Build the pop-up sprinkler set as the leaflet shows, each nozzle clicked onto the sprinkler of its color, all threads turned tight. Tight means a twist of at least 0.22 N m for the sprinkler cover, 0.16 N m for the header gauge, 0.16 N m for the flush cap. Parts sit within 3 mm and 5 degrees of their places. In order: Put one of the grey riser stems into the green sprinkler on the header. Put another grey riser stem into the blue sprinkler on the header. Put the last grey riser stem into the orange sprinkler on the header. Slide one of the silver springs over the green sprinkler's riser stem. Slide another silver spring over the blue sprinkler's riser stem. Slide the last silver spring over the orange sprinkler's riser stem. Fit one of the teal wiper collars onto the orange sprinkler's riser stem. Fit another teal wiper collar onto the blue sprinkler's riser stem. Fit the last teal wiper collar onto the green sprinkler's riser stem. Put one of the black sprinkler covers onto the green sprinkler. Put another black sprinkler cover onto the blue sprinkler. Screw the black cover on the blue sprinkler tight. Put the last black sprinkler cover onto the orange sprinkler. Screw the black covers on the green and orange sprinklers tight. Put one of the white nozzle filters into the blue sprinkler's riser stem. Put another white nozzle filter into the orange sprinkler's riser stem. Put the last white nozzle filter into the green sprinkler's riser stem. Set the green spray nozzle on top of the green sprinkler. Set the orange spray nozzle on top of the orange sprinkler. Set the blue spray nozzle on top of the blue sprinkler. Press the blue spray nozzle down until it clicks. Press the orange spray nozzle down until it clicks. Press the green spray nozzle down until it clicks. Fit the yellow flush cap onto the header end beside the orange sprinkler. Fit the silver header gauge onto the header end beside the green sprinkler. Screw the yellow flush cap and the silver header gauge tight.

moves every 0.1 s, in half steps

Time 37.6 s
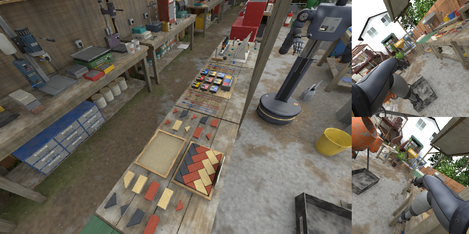C547 R767658585484587452473450418096t515488623i521606624m504606625r487607622l472604602e797689676 L851663531469587461553550568096t515512623i521394624m504394625r487393622l472396602e917688609

B568499504
B570499505
B571499506
B570499506
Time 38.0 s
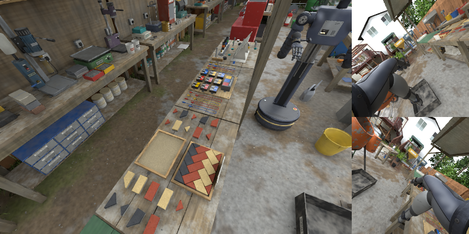C547 R751658558485587452474450417096t515488623i521606624m504606625r487607622l472604602e780689650 L836663505470587460553550569096t515512623i521394624m504394625r487393622l472396602e901688583

B569499507
B568499507
B566500507
B563500507
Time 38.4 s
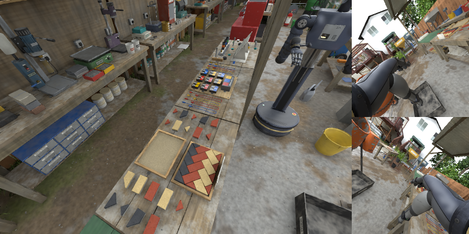C547 R736658531486587452475450417096t515488623i521606624m504606625r487607622l472604602e764689623 L822663479470587460552550570096t515512623i521394624m504394625r487393622l472396602e886688559

B558500505
B554499504
B549500504
B543500505
